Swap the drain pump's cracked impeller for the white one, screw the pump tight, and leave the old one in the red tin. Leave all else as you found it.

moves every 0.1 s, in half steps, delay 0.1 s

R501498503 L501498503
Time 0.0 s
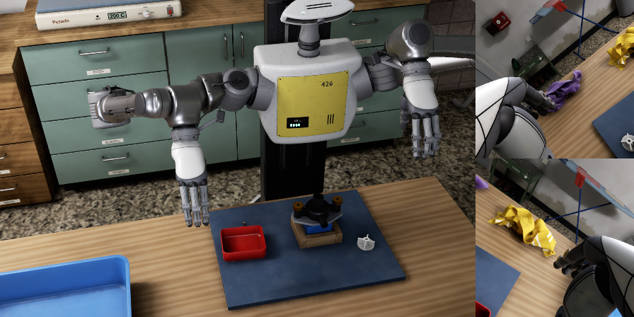C536 R471705499500600500512500401104t509490633i525612635m507613635r489613631e408687578 L595684526500600500488500599104t509510633i525388635m506387635r489387631e673657582

hold
Lr499511501
Lr499545493
Li501500500r500563468
Lr501554444
Lr502525450
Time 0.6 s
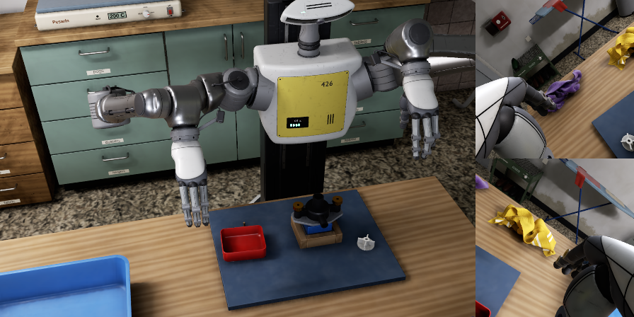C536 R471705499500600500512500401104t509490633i525612635m507613635r489613631e408687578 L595684526500600500488500599104t509510633i525388635m506387635r487432623e673657582

Lr501505472
hold
Lr500500497
hold
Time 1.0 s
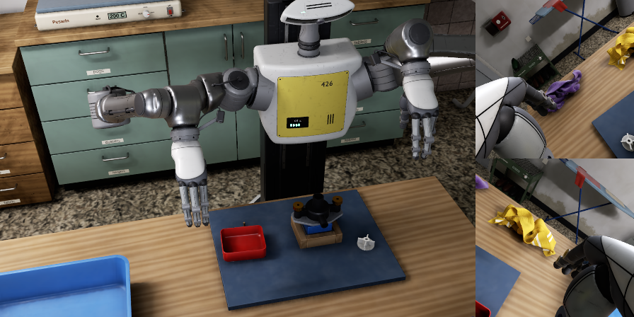C536 R471705499500600500512500401104t509490633i525612635m507613635r489613631e408687578 L595684526500600500488500599104t509510633i526388635m506387635r489457573e673657582

Rr500489501
Rr499455493
Ri501500500r499437468
Rr500446443
Rr501475449
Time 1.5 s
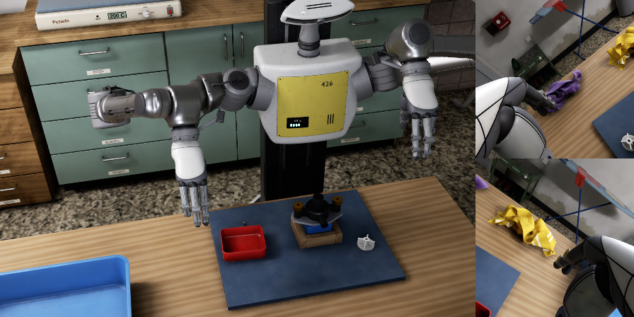C536 R471705499500600500512500401104t509490633i525612635m507613635r488568623e408687578 L595684526500600500488500599104t509510633i526388635m506387635r489457571e673657582

Rr501495472
hold
hold
hold
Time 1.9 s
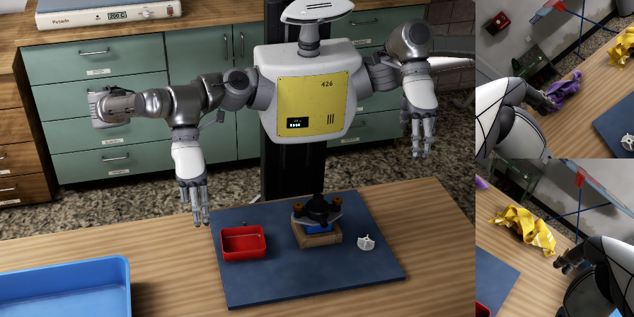C536 R471705499500600500512500401104t509490633i526612635m507613635r489543572e408687578 L595684526500600500488500599104t509510633i526388635m506387635r489457571e673657582

hold
Re501498498 L503500504e502500496
Le504496497
Re500490500 Le504494497
R501500503e497490501 L502500501e504492497
Re497488501 Le504492495
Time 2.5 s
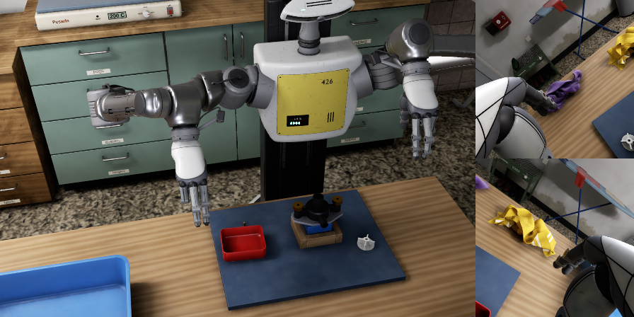C536 R471705499500600500512500401104t509490633i526612635m507613635r489543572e408686579 L595684526500600500488500599104t509510633i526388635m506387635r489457571e674656582

Re497484501 L501500503e504490495
Re496482503 Le504488495
Re496480503 Le504486495
Re496478503 Le505486494
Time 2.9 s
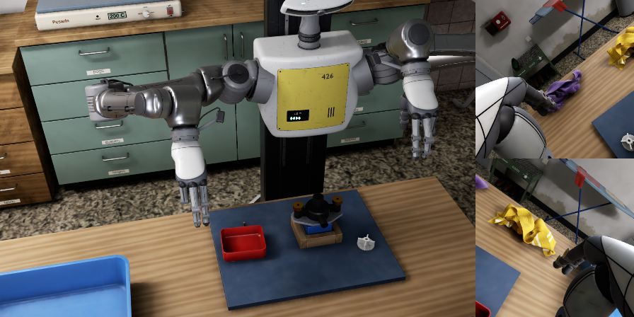C536 R471705499500600500512500401104t509490633i526612635m507613635r489543572e407682580 L595684526500600500488500599104t509510633i526388635m506387635r489457571e675653581

Re496476503 Le505484494
Re496476503 Le505484494
Re496476503 Le505484494
Re497476501 L501500503e505484494
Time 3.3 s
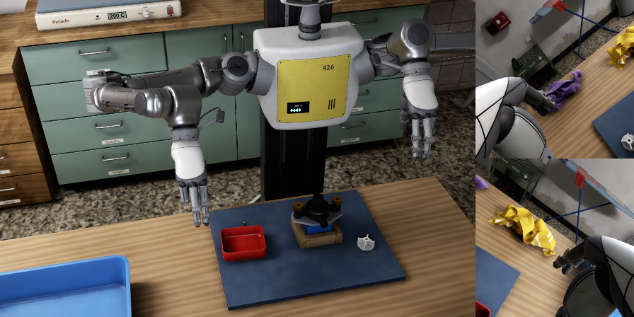C536 R471705499500600500512500401104t509490633i526612635m507613635r489543572e406676582 L595684526500600500488500599104t509510633i526388635m506387635r489457571e676649580

Re497476501 Le505484494
Re497476501 Le505484494
Re498476499 Le503484493
Re498476499 Le503486493
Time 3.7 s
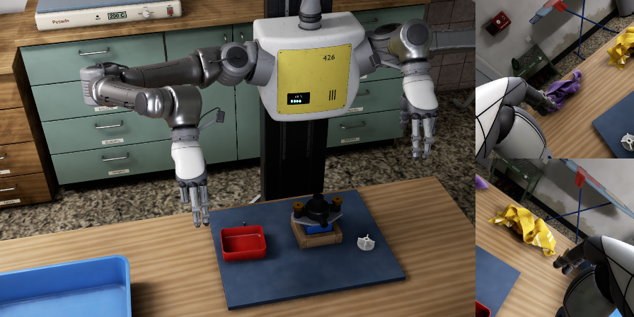C536 R471705499500600500512500401104t509490633i526612635m507613635r489543572e405671583 L595684526500600500488500599104t509510633i526388635m506387635r489457571e677645579

Re498478499 Le503488493
Re499480497 Le503488493
Re499478497 Le503486493
Re499476497 Le503486493
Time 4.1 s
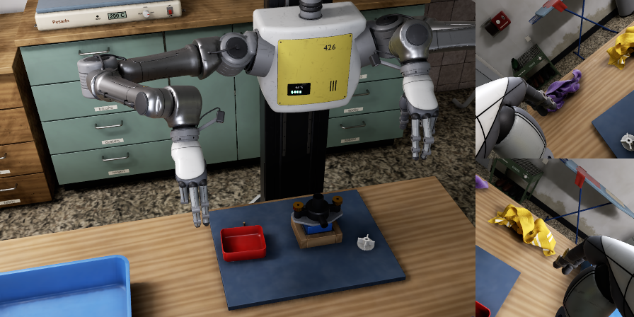C536 R471705499500600500512500401104t509490633i526612635m507613635r489543572e404665583 L595684526500600500488500599104t509510633i526388635m506387635r489457571e678642578

Re501476498 Le503486493
Re501478498 Le503488493
Re502478496 Le503488493
Re502478496 Le502488492
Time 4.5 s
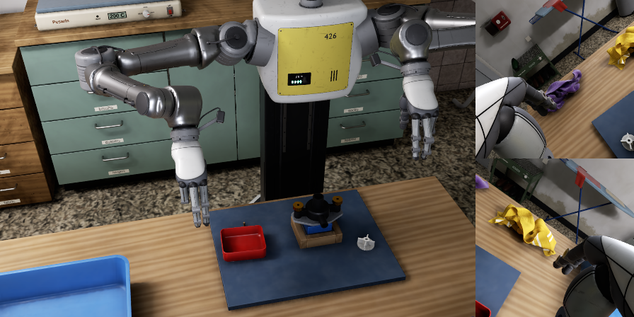C536 R471705499500600500512500401104t509490633i526612635m507613635r489543572e404660584 L595684526500600500488500599104t509510633i526388635m506387635r489457571e678639577

Re502478496 Le502486492
Re502478496 Le501486494
Re502482496 Le503490495
Re502482496 Le503490495
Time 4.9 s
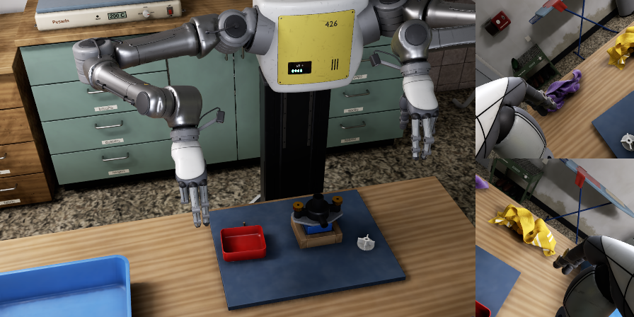C536 R471705499500600500512500401104t509490633i526612635m507613635r489543572e404654584 L595684526500600500488500599104t509510633i526388635m506387635r489457571e679635575

Re503480495 Le501488494
Re503478495 Le501488494
Re503482495 Le503492495
Re503486495 Le500492496
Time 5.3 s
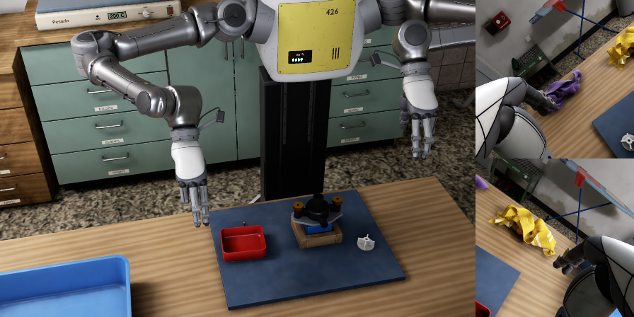C536 R471705499500600500512500401104t509490633i526612635m507613635r489543572e404649584 L595684526500600500488500599104t509510633i526388635m506387635r489457571e679633574

Re503490495 Le499492497
Re503492495 Le501494498
R502494501e503494495 Le501496498
Re504494495 L503496504e500496500
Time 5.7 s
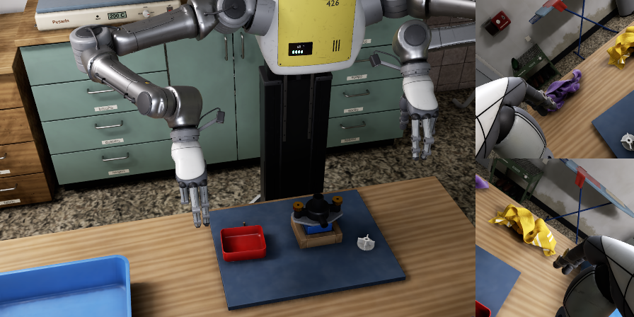C536 R471705499500600500512500401104t509490633i526612635m507613635r489543572e404646584 L595684526500600500488500599104t509510633i526388635m506387635r489457571e679631574

hold
Re502498496 L501496503e499498497
hold
R501496503
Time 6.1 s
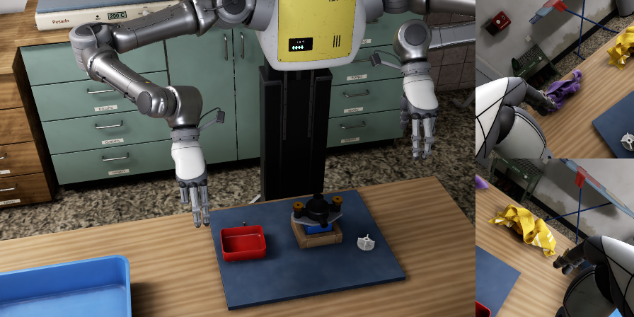C536 R471705499500600500512500401104t509490633i526612635m507613635r489543572e404644584 L595684526500600500488500599104t509510633i526388635m506387635r489457571e679630574

hold
hold
hold
B498500500
B490497500
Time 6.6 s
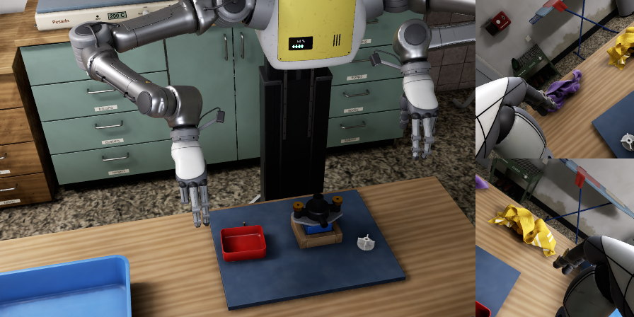C536 R471705499500600500512500401104t509490633i526612635m507613635r489543572e404644584 L595684526500600500488500599104t509510633i526388635m506387635r489457571e679630574

B475492500
B461487500
B454485500
B457486500
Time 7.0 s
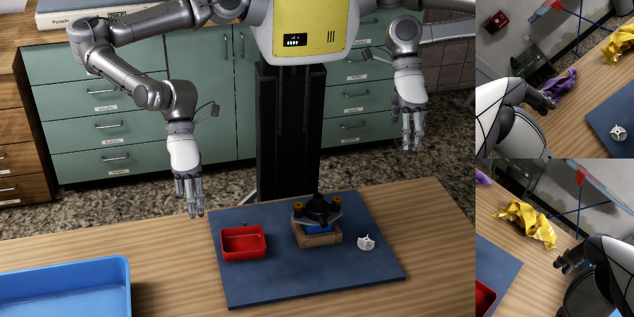C536 R466705510500600501512501401104t509490633i526612635m507613635r489543572e400644593 L590684537500600500488500599104t509510633i526388635m506387635r489457571e675630583

B467490500
B483495500
hold
hold
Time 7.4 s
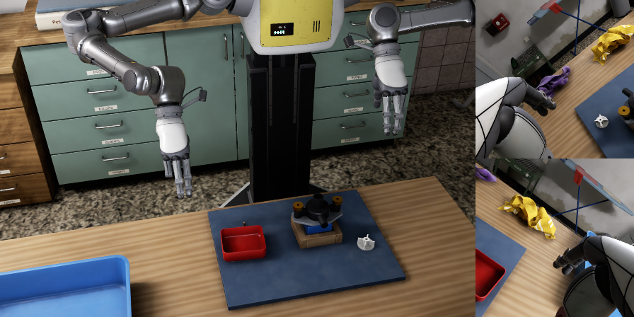C536 R460705522500600500512500401104t509490633i526612635m507613635r489543572e394645606 L584683549501600500488500599104t509510633i526388635m506387635r489457571e669630596

hold
hold
hold
hold
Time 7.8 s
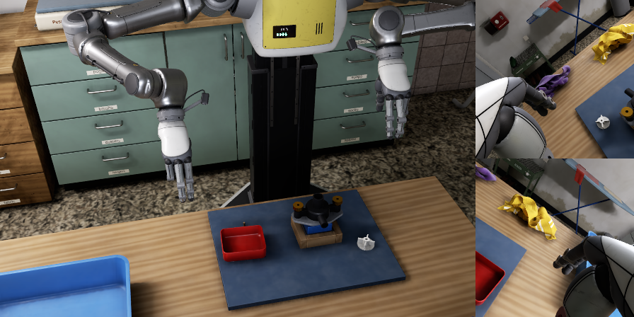C536 R461705521500600500512500401104t509490633i526612635m507613635r489543572e394644606 L585684548500600500488500599104t509510633i526388635m506387635r489457571e669630596

hold
hold
hold
hold
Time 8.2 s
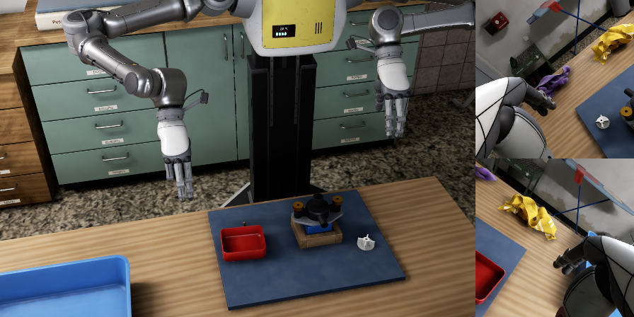C536 R461705521500600500512500401104t509490633i526612635m507613635r489543572e394644606 L585684547500600500488500599104t509510633i526388635m506387635r489457571e669630596

L486516493500512500500t501495501i500503501m500503500
L467538480500524500500t501492501i500507501m500506500
L452558466500534500500t502490500i500510500m500509500
L443570457499542502500t502490500i500510500m500510500
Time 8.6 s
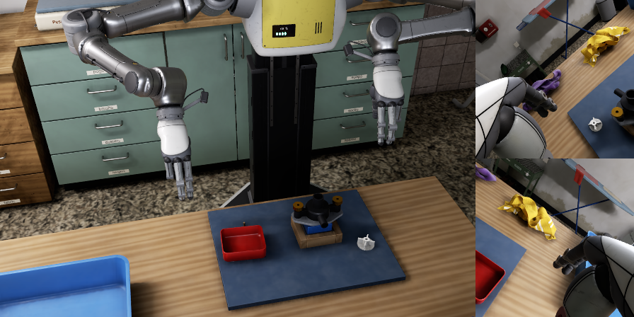C536 R461705521500600500512500401104t509490633i526612635m507613635r489543572e394644606 L580689545501600501499499600095t510504634i526393636m506392635r489457571e667633594

L437578455499548502500t502490500i500509499m500511500e470556475
L435578456497548501500t502490500i500509500m500511500e465548472
L435576456496548503500t502489500i500510500m500511500
L436574457498548504500t502489500i500511500m500511500
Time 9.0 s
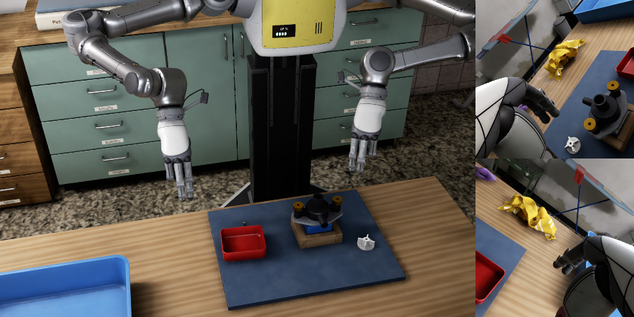C536 R461705521500600500512500401104t509490633i526612635m507613635r489543572e394644606 L567705535501600501532499595069t512491634i526406635m506405635r489457571e660643588

L446564464498540504500t502490500i500511500m500511500
L460548472496530503500t502491500i500511500m500511500
L480526486497516501500t501491500i500511500m500511500
L493508497t501491500i500511500m500511500
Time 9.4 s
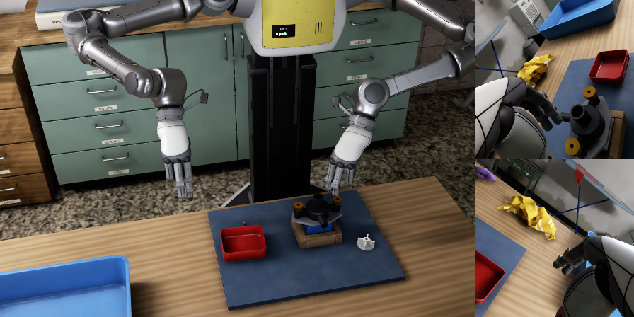C536 R461705521500600500512500401104t509490633i526612635m507613635r489543572e394644606 L556718527500600501556499583043t514479634i526420636m506419635r489457571e652650583

L501498503499502502500t501491500i500511500m500511500
Lt501491500i500511500m500511500
Lt501491500i500506500
Lt501491501i500506500m500505500
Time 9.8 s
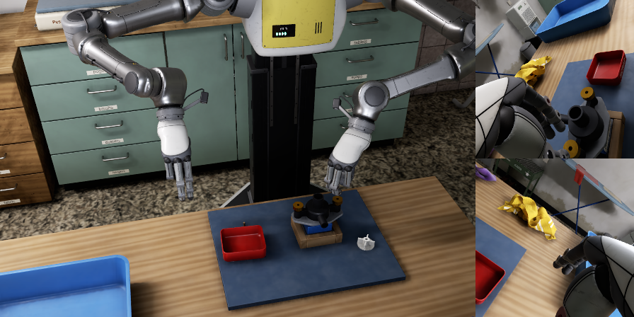C536 R461705521500600500512500401104t509490633i526612635m507613635r489543572e394644606 L556718527500600500557500582019t515468634i526433636m506433636r489457571e652651582

Lt500498499i499504499m500503499
Lt501483493i498513496m500511495r500500498
L503496504t500498500i500501500m500502500r501500500
Lt501489498i500504499m500503499r500500499
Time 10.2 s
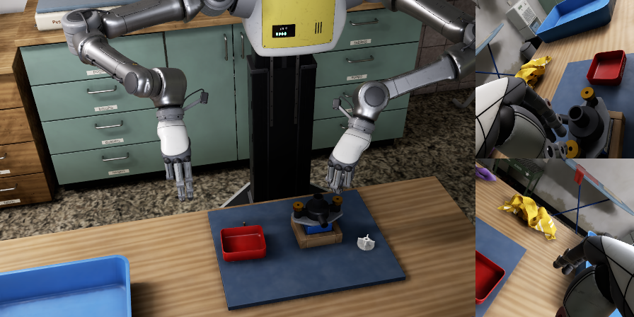C536 R461705521500600500512500401104t509490633i526612635m507613635r489543572e394644606 L556718527500600500557500582000t518456631i525443634m506442633r489457570e652651582

Lt501481493i499508497m499506497r500499497
Lt499505502i500497501m500498502r500500501
Lt498509503m501496503
L501504503500522500500i500497501
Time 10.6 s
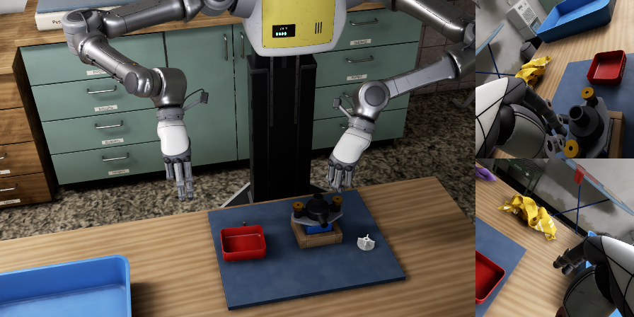C536 R461705521500600500512500401104t509490633i526612635m507613635r489543572e394644606 L556718527500600500557500582000t518454633i525441635m506442634r489456570e652651582

L503512504500562500500e500446491
L505516503500588500500m500499500e481406475
L504510500499582502500
L504506497499566502500
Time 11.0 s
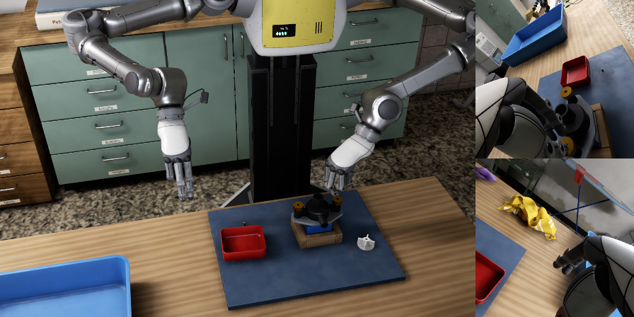C536 R461705521500600500512500401104t509490633i526612635m507613635r489543572e394644606 L556721528501600501587499549006t517461635i526438635m507438636r489457571e651641580

L504506497498556499500e464478478
L501506498498558499500e486552493
L501508503500576500500e484614497
L503510504502596501500e450606483
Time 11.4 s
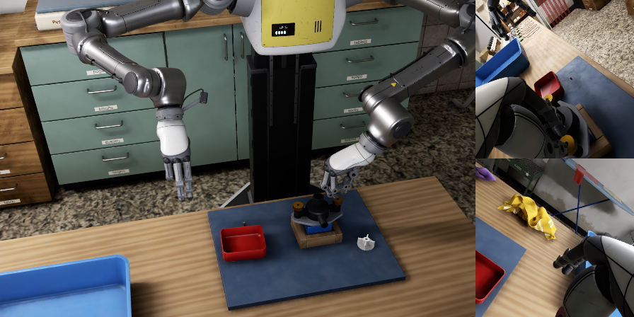C536 R460705521500600500512500401104t509490633i526612635m507613635r489543572e394643606 L556723527501600499600499507006t517461635i526438635m507438636r489457572e645635577

L502514505504580502500e441570479
L496514503502538501500
L501516503499484497500
L505508504499436497500
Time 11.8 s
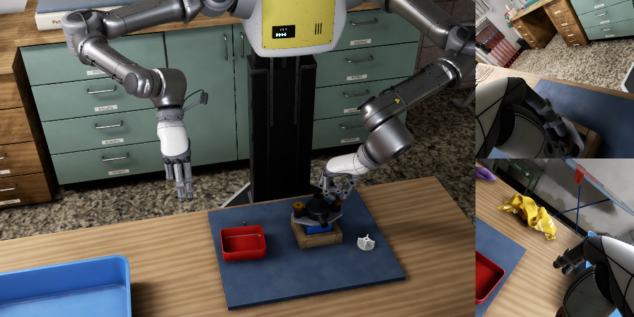C536 R460705521500600500512500401104t509490633i526612635m507613635r489543572e394644606 L556726527499600500594501465005t517461635i525440635m507439635r489457572e638651574

L508508502499412497500i500498501e551464522
L506508501500414500500e539458516
L504508502499426502500i500498501e527470513
L502508505499432502500e525512516
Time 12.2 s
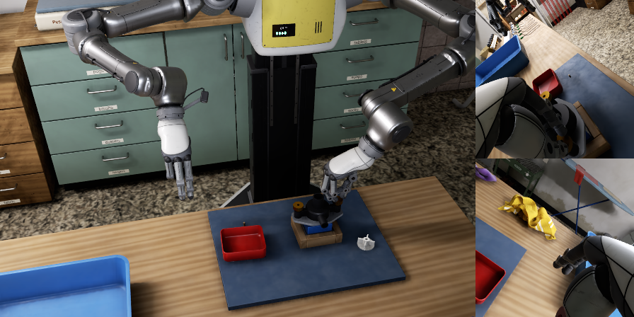C536 R461705521500600500512500401104t509490633i526612635m507613635r489543572e394644606 L556726527501600500598499522006t517461635i526439635m507438635r489457572e646644578

L501510507500426500500e530570530
L503508508500412500500e520608534
L504508506500398500500i501497501e498616528
L503508504500386500500i501497500e469608514
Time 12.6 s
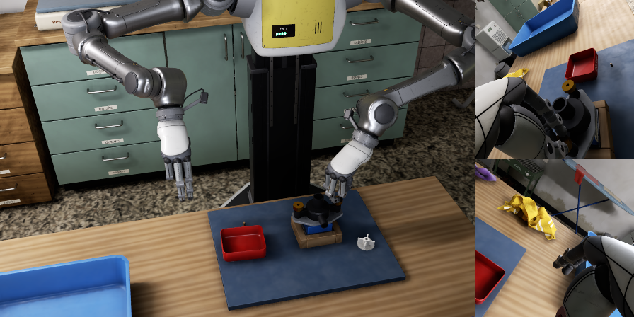C536 R461705521500600500512500401104t509490633i526612635m507613635r489543572e394644606 L556726527500600500570499572007t517461635i525439636m507437636r489457572e652654583

L501508503500380500500e439594498
L500508504498378499500e415578484
L500508504498378499500e396568477
L501506503501378498500e381564479
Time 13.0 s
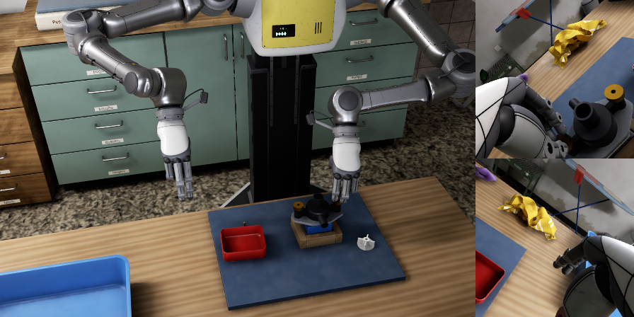C536 R460705521500600500512500401104t509490633i526612635m507613635r489543572e394644606 L556726527499600500491500600007t517461635i526438635m507438635r489457572e642673583

L501506503501378498500i500499501e377546479
L498508504501382498500e395472455
L498506504501394498500e418404435
L503506504499432497500e452416453
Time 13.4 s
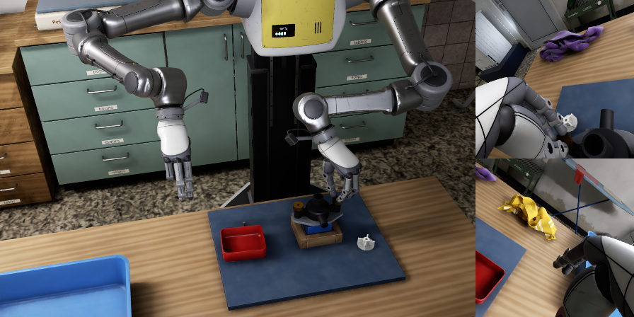C536 R461705521500600500512500401104t509490633i526612635m507613635r489543572e394644606 L556726527499600500419499559007t517461635i526438635m507438635r489457572e620678577

hold
hold
hold
Lm499499500
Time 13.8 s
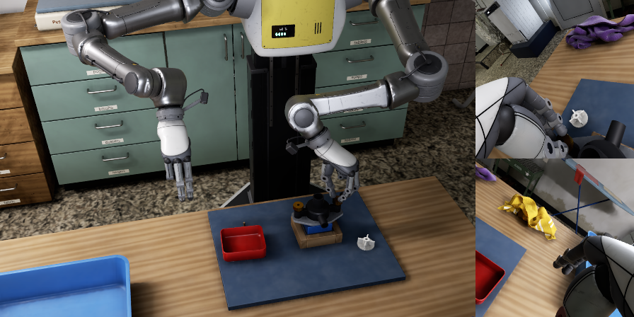C536 R461705521500600500512500401104t509490633i526612635m507613635r489543572e394644606 L556726527500600499409501541006t517461635i526438635m507439635r489457572e614667571

hold
hold
L501498503m501500500e497492496
L501488503i499498501m501500500e499478493
L502484501499534502500e522426482
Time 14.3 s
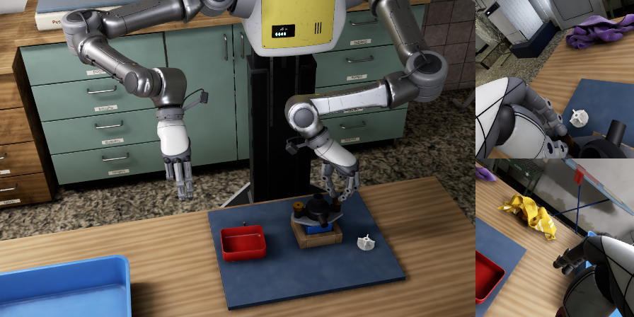C536 R461705521500600500512500401104t509490633i526612635m507613635r489543572e394644606 L556726527501600500409501542007t517461635i526438635m506438635r489457572e614667571

L502488501499582502500i500501500e554394484
L505494504500614500500e582406499
L504496506502622501500
L505498504502624501500e595456527
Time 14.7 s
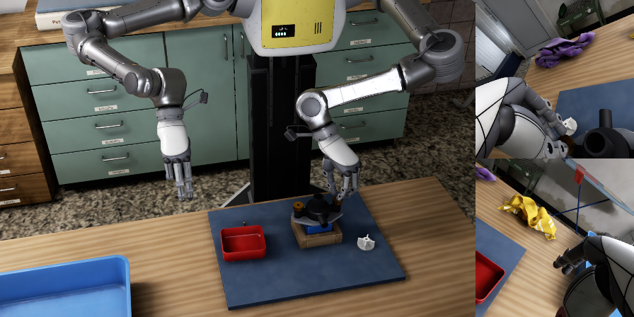C536 R460705521500600500512500401104t509490633i526612635m507613635r489543572e394644606 L556724527501600500439501579007t517461635i525437636m507438635r489457572e624650569

R502498501 L503498504501626503500e595452534
L503498504501626503500
L503496504500626504500e561448526
L503496504500624504500
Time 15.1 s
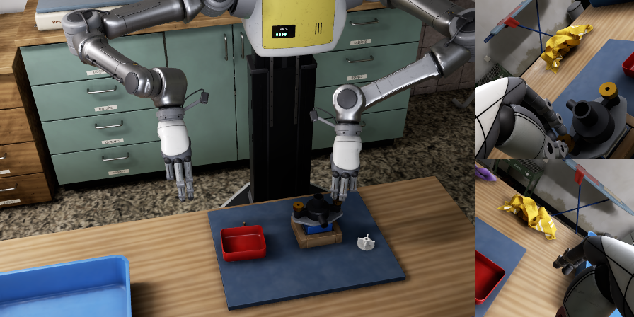C536 R461705521500600500512500401104t509490633i526612635m507613635r489543572e394644606 L556724527502600501524499597007t517461635i526438636m507438635r489457572e642640575

L503496504500620504500e474394490
L499498502500614504500
L500492496498610504500e345368458
L503490495498610504500e349428464
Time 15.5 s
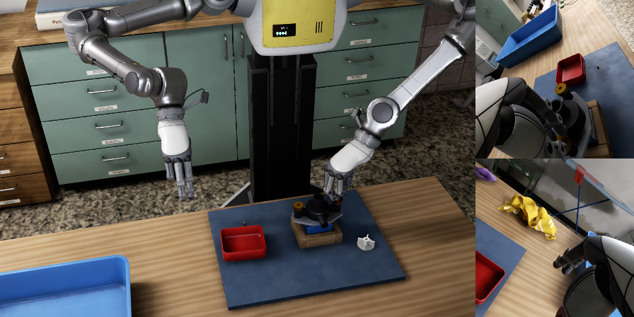C536 R461705521500600500512500401104t509490633i526612635m507613635r489543572e394644606 L556725528501600500590499543007t517461635i526438636m507438635r489457572e637619573

L506492501502616501500e388504469
L510502507504604497500e439554475
L513516506504558495500e473562483
L509520504504500497500e512538497
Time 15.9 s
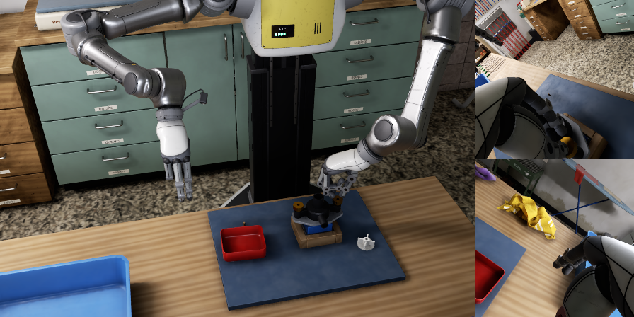C536 R460705521500600500512500401104t509490633i526612635m507613635r489543572e394644606 L555724527499600499594501467007t517461635i526438636m507438635r489457572e616615567

L502510505503440499500e557510511
L502504505500396500500e586496523
L504504506500378500500
L504504506500376500500
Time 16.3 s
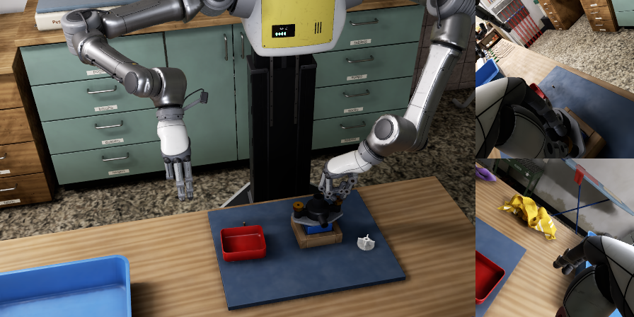C536 R461705521500600500512500401104t509490633i526612635m507613635r489543572e394644606 L556726527500600500600500499007t517461635i526438636m507439634r489457572e626617570

L504506506500376500500m500499502
L504504506500376500500e543574512
L504504506500376500500e496562494
L502506505500376500500e462550478
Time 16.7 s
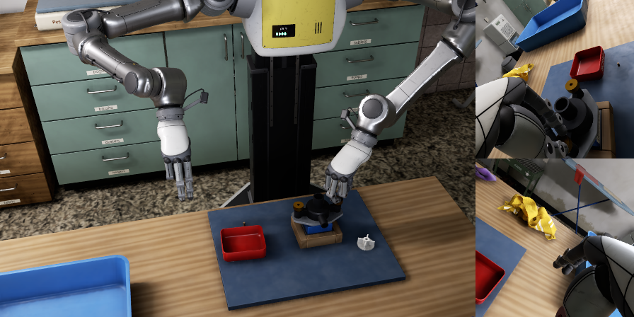C536 R461705521500600500512500401104t509490633i526612635m507613635r489543572e394644606 L556726527500600500563500578007t517461635i526438636m507438635r489457572e640626574

L502506505500376500500e432542470
Re502504496 L502506505500376500500e412538467
L501506503501376498500
L501506503501376498500e401546475
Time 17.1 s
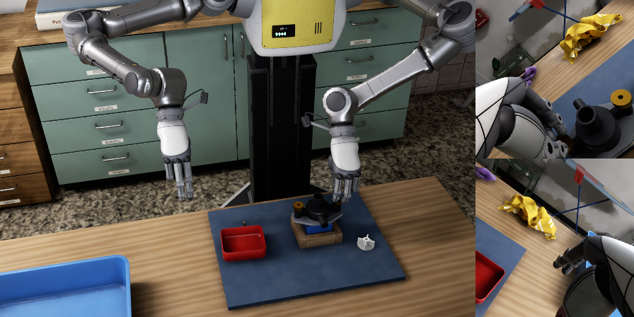C536 R460705521500600500512500401104t509490633i526612635m507613635r489543572e394644606 L556726527499600500478500598006t517461635i526438636m507439635r489457572e629634569

L502506505501376498500e403536481
L501500507501396498500m500497502e416524487
L500490509501442498500
L502484505501498498500m500497502
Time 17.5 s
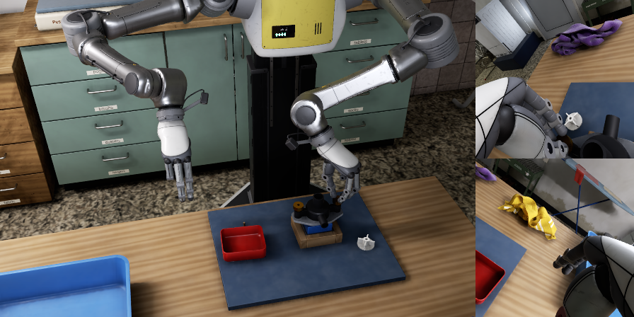C536 R461706521500600500512500401104t509490633i526612635m507613635r489543572e394644606 L556726527500600500413500549006t517461635i526438636m507439635r489457572e611641565

L504488502500562500500m500499500
L504492502500604500500m500501499
L504496506499620502500
L502498505499624502500e594470525
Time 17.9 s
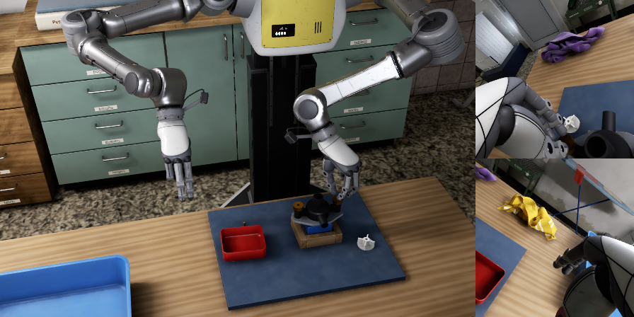C536 R461705521500600500512500401104t509490633i526612635m507613635r489543572e394644606 L556724527500600501432500574007t517461635i526438636m507437636r489457572e618637566

L503498504499624502500
L503496504499624502500e588472535
L503496504499626502500
L503498504501626503500e543456522
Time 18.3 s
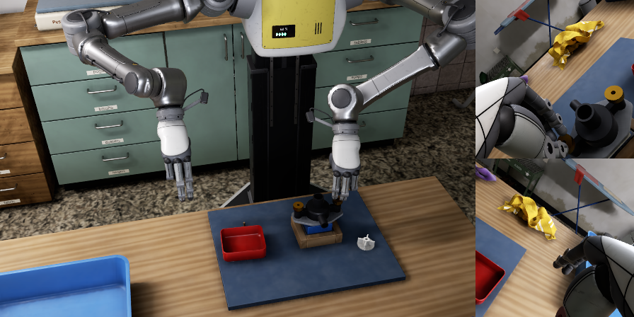C536 R461705521500600500512500401104t509490633i526612635m507613635r489543572e394644606 L556724527501600500515500599007t517461635i526438636m507438636r489457572e636631572

L504498502501624503500
L503496499500622504500
L501496498500624504500e411436473
L503494499501624503500
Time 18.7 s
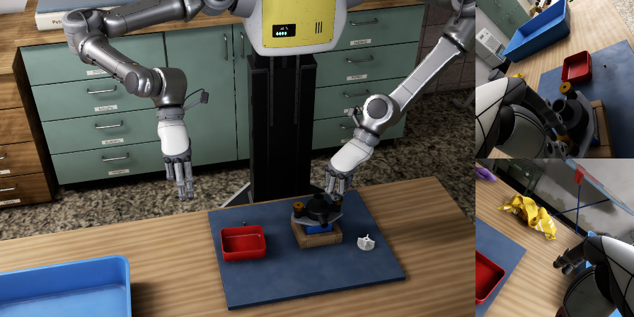C536 R461705521500600500512500401104t509490633i526612635m507613635r489543572e394644606 L556724527501600500587499549007t517461635i526438636m507438636r489457572e637619574

L504496502503624499500e413520470
L504496502503604499500e446560474
L512502503504560497500
hold
